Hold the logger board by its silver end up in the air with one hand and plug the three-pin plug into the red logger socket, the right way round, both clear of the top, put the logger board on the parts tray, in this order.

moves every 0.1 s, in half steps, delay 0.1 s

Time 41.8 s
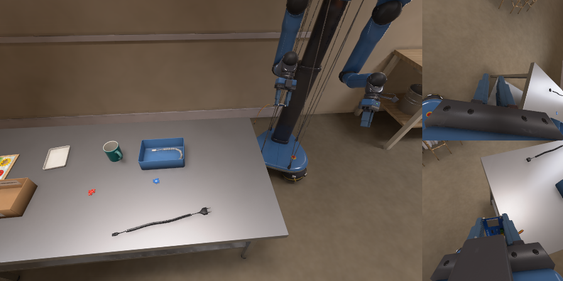C548 R591663464487577438401487505043e612664565 L696676439487577437416458466020e718665547

B483476525
B480472529
B478469533
B476466537
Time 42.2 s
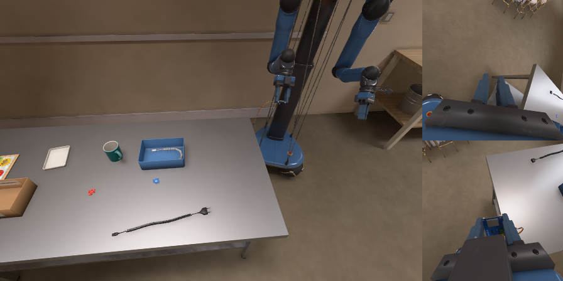C548 R592663471493577436401487496043e603664573 L699675456493576436420458458020e711665565

B475463540
B473460542
B472459544
B471458545
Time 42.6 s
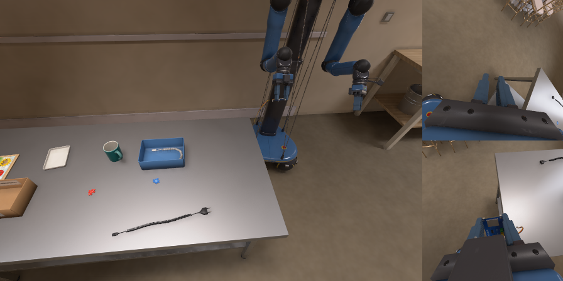C548 R594663476500577436402487484043e595664578 L701675474500576436425458449020e702665581

B471458545
B471458545
B472459544
B473461542
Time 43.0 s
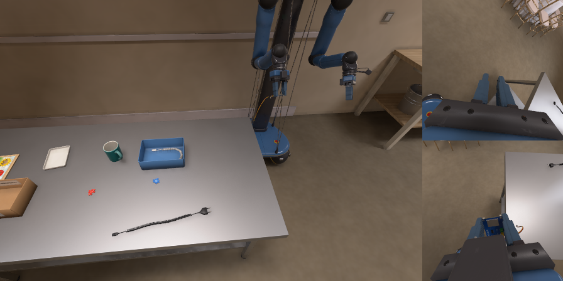C548 R594663486510577437406487469043e578664587 L701675500511576436434458438020e683665608

B475463539
B477466536
B479470533
B481474529
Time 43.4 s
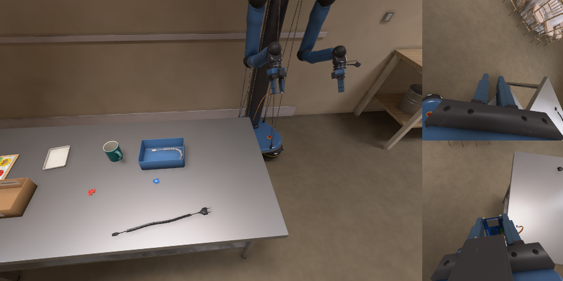C548 R593663492518577438410488459043e566664590 L698675518518576438441458431020e668665623

B484478524
B487482519
B490487514
B494492509
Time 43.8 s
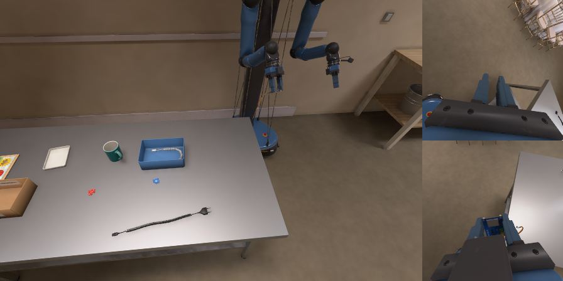C548 R593663495521577439412488454043e560664592 L695675527521576439445458428020e661665630

hold
B499498501
B499496500
B499493501
